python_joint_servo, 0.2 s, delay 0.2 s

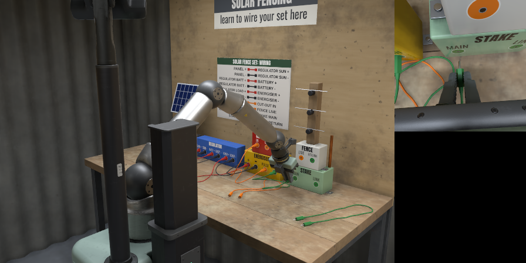R joints 88 46 -14 85 35 23 -35, -36 -700 52, 0 -49 -87, -100 0 0, 12. Torso joints 485. Base. Camera -844 588 630, 71 -66 -24, -68 -73 -1
arm.servo_j([1.534, 0.810, -0.249, 1.491, 0.609, 0.396, -0.607])
arm.gripper.move(0.012)
torso.move(0.485)
base.move(0.000, 0.000, 0.000)

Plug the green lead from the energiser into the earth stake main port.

arm.servo_j([1.536, 0.818, -0.248, 1.482, 0.610, 0.397, -0.606])
arm.gripper.move(0.000)
